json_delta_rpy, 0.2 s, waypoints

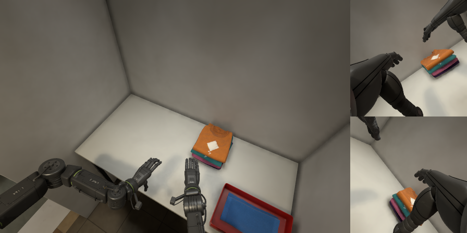R 663 -232 222, 36 20 -91, 81 43 41, 81, tips 13 -31 89, 18 110 90, 3 111 90, -11 111 88, -26 104 71. L 584 -96 222, 48 -19 -85, -87 3 -50, 81, tips 13 31 88, 18 -110 90, 3 -111 91, -11 -111 88, -26 -104 71. Base. Camera 356 -348 1069, 54 31 -78, 49 -87 -1

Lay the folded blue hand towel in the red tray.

{"right": {"position": {"x": -2.4, "y": 0.9, "z": 1.8}, "rotation": {"roll": -0.1, "pitch": -0.1, "yaw": 0.0}, "index": {"index_x": -0.1, "index_y": 0.2, "index_z": -0.1}, "middle": {"middle_x": 0.0, "middle_y": 0.0, "middle_z": -0.1}, "ring": {"ring_x": -0.1, "ring_y": 0.2, "ring_z": 0.2}, "little": {"little_x": 0.3, "little_y": 1.0, "little_z": -1.3}}, "left": {"position": {"x": -2.2, "y": 1.1, "z": 1.4}, "rotation": {"roll": 0.0, "pitch": -0.1, "yaw": 0.0}, "thumb": {"thumb_x": 0.2, "thumb_y": -0.4, "thumb_z": 0.8}, "index": {"index_x": -0.1, "index_y": 0.2, "index_z": -0.2}, "middle": {"middle_x": 0.1, "middle_y": -0.2, "middle_z": -0.1}, "ring": {"ring_x": 0.1, "ring_y": 0.3, "ring_z": 0.1}, "little": {"little_x": -0.1, "little_y": -0.8, "little_z": -1.4}}, "base": {"forward": -0.1, "left": 0.0, "turn_left": 0.0}}
